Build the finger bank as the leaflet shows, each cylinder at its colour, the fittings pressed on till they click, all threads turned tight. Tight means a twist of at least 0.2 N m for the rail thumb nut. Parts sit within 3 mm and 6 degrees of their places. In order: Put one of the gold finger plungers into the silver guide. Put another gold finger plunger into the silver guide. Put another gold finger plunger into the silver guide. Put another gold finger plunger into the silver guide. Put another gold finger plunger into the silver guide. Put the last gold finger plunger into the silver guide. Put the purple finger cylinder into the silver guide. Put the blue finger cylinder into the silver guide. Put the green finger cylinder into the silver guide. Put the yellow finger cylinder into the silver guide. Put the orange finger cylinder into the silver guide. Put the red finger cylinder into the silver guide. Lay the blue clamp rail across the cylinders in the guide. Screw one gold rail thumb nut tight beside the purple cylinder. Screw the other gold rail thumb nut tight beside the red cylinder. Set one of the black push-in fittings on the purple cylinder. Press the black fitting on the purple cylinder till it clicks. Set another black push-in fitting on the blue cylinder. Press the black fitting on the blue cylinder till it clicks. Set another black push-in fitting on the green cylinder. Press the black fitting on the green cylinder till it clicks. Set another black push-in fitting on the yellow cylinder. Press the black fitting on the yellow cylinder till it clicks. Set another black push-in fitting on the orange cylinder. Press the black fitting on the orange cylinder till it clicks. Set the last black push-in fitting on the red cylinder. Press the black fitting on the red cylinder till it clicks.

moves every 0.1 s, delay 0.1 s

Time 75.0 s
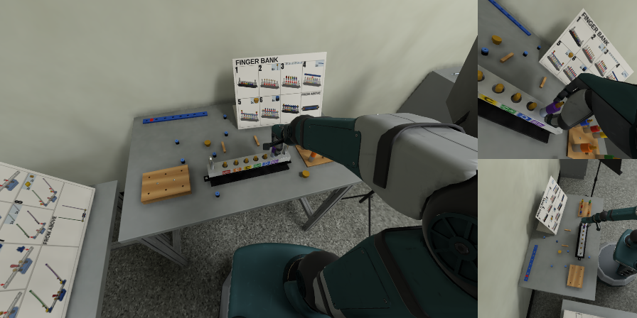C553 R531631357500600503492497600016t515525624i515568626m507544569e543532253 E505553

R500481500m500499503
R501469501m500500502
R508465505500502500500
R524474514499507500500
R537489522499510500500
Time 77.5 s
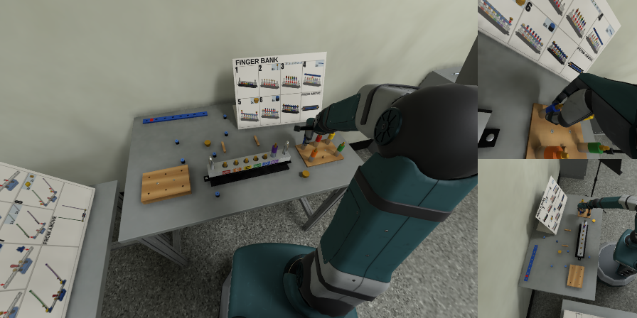C553 R567642379500600500522500597008t515529625i516561626m507543574e549537281 E505553

Rt501514496i502487496
Rm500500497
Rt501514496i502487496m500500497
Rm500500497
R500494499m500500497
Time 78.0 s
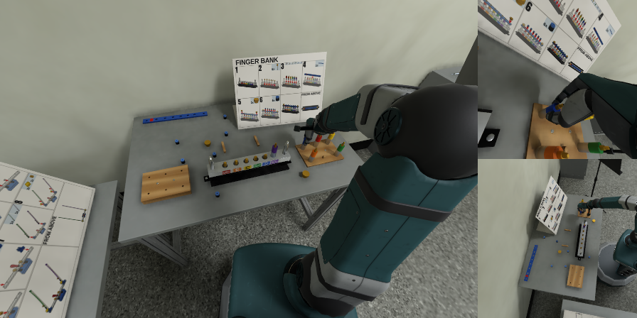C553 R567642379500600500522500597006t515530624i516560626m507544569e549537281 E505553

R500486499
R497478500500499500500m500500497
R492473500500498500500
R480470498500496500500t502513496m500500497
R467469496501493500500
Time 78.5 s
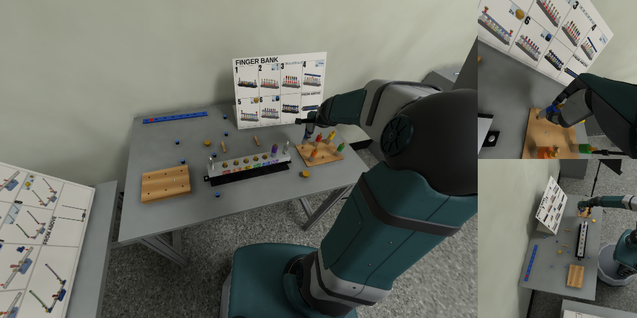C553 R563631378500600500519500598006t515531624i516560626m507544565e547534274 E505553

R460470493501491500500
R458471490500491500500m500501499
R458472487500491500500
R458473484500491500500
R459474479500491500500
